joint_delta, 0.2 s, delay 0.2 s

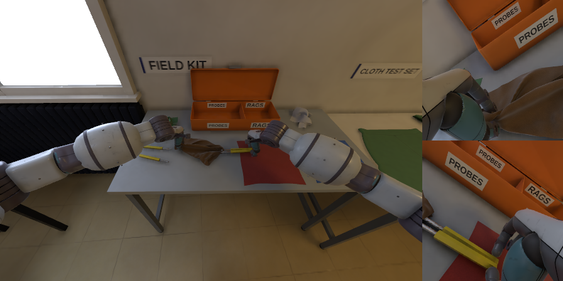R joints 66 49 -58 106 33 -68 51, 737 -217 832, 0 -1 -100, 100 4 0, 11, tips 25 36 133, 27 78 136, 8 56 78. L joints 81 47 -75 106 35 -68 63, 747 169 848, -1 0 -100, -100 0 1, 0, tips 22 -52 152, 31 -71 155, 6 -66 152. Torso joints 481. Base. Head 0 45. Camera 196 0 1447, 71 0 -71, 0 -100 0

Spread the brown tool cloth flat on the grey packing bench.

R497508503500505507495489t500506498i501490495m500500501 Lt502482493i499516494m500503499 B500500500
